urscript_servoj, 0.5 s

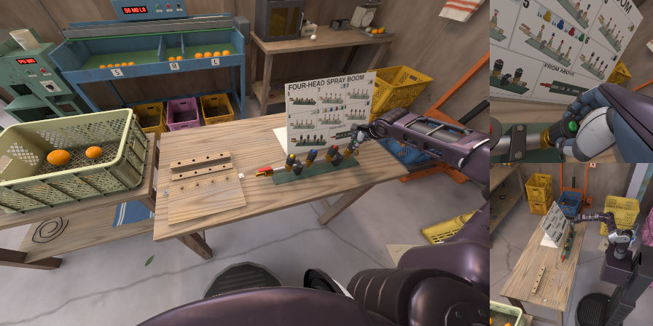R joints 95 77 -113 81 65 -45 51, 506 -514 105, 0 1 -100, 85 -53 0, 23, tips 12 22 104, 20 57 105, 5 57 105, -8 34 51, -17 33 46. Torso joints 662. Base. Head -9 52. Camera 125 -16 568, 61 -10 -79, -16 -99 0
servoj([1.6535, 1.3416, -1.9642, 1.4114, 1.1297, -0.7834, 0.8950])
rq_move(183)
set_thumb([0.012, 0.022, 0.104])
set_index([0.020, 0.057, 0.105])
set_middle([0.005, 0.057, 0.105])
set_ring([-0.008, 0.034, 0.051])
set_little([-0.017, 0.033, 0.046])
set_torso([0.662])
set_base([0.000, 0.000, 0.0000])
set_head([-0.1599, 0.9085])

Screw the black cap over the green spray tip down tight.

servoj([1.6213, 1.1147, -1.9526, 1.2922, 1.0179, -1.3360, 1.7948])
rq_move(230)
set_thumb([0.013, 0.028, 0.103])
set_index([0.019, 0.053, 0.105])
set_middle([0.005, 0.054, 0.104])
set_ring([-0.008, 0.034, 0.050])
set_little([-0.017, 0.033, 0.045])
